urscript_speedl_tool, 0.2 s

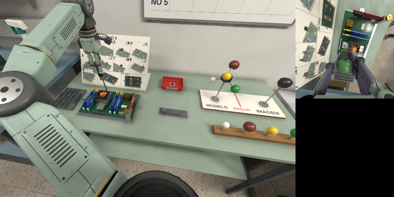R -233 334 530, -1 100 0, 5 0 -100, 31. Base. Head 9 46. Camera 529, 0 72 70, 100 0 0

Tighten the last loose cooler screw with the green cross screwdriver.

speedl(in_tool([-0.004, -0.010, 0.000, 0.03, 0.03, 2.11]), a=5)
rq_move(209)
set_base([0.000, 0.000, 0.00])
set_head([0.00, 0.00])
